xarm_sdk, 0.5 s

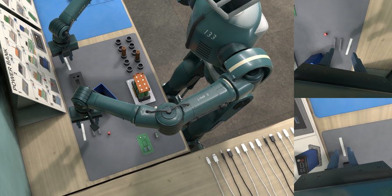R 586 -234 37, -1 -1 -100, -100 -6 1, 26. L 587 98 69, -1 0 -100, 100 -10 -1, 56. Base. Camera 662 723 1432, -21 -42 -88, -93 35 6
right.set_servo_cartesian([586.2, -234.1, 37.2, 179.6, -0.3, -86.4])
right.set_gripper_position(200)
left.set_servo_cartesian([587.1, 97.6, 68.6, -179.5, -0.2, 84.3])
left.set_gripper_position(430)
base.move(0.0, 0.0, 0.0)

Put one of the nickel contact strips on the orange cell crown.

right.set_servo_cartesian([586.2, -234.2, 37.0, 179.6, -0.3, -86.4])
left.set_servo_cartesian([612.4, 106.6, 38.6, -180.0, -0.3, 83.8])
